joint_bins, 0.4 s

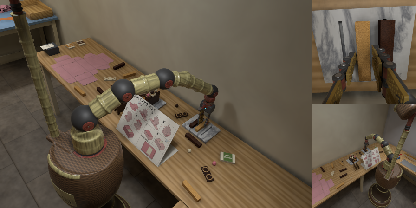R joints 30 61 15 46 0 57 -15, 725 -397 67, 0 0 -100, 26 97 0, 32. Torso joints 312. Base. Camera -488 -670 1222, 67 36 -65, 53 -85 7

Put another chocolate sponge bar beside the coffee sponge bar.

128 106 122 136 128 148 128 61 128 128 128 128
